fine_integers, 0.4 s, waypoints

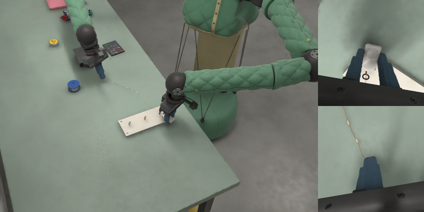R 738 -262 832, 6 34 -94, 99 -15 1, 0. L 795 127 832, -2 -11 -99, 99 -15 0, 26. Camera 1602 509 1876, -59 -32 -74, -50 87 3
73801,-26201,83180,-21927,-18879,-3905,0,79548,12681,83235,23256,20000,-1257,2618

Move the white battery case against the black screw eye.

73562,-27610,82737,-21935,-18890,-3881,5,79321,11216,82996,23128,19911,-1514,2026
